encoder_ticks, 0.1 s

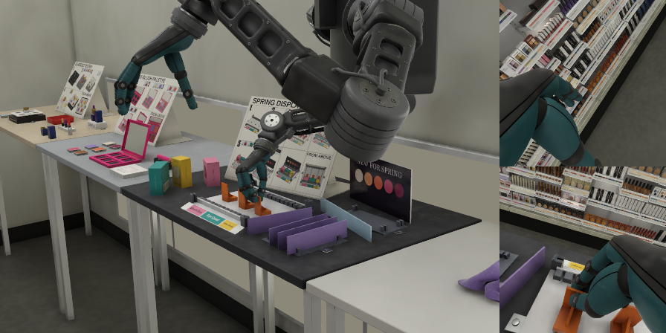R joints -46 17 24 120 72 -62 -43, 242 -311 65, -10 34 -93, 91 41 6, 1, tips 20 40 124, 24 55 127, 9 55 126, -10 43 56. L joints 33 61 -11 132 58 -98 42, 460 301 433, 0 0 -100, -100 0 0, 96, tips 15 12 123, 21 -106 124, 4 -106 125, -12 -107 122. Torso joints 530. Base. Camera 398 1477 617, -8 -97 -25, -100 9 -4
1523,2244,2316,3417,2865,1348,1554,1,20,40,124,24,55,127,9,55,126,-10,43,56,2420,2745,1917,3551,2710,934,2523,96,15,12,123,21,-106,124,4,-106,125,-12,-107,122,530,0,0,2048

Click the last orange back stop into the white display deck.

1524,2244,2316,3417,2864,1348,1555,10,19,34,123,24,62,126,10,62,125,-10,43,57,2420,2745,1917,3551,2710,934,2523,96,15,12,123,21,-106,124,4,-106,125,-12,-107,122,530,0,0,2048
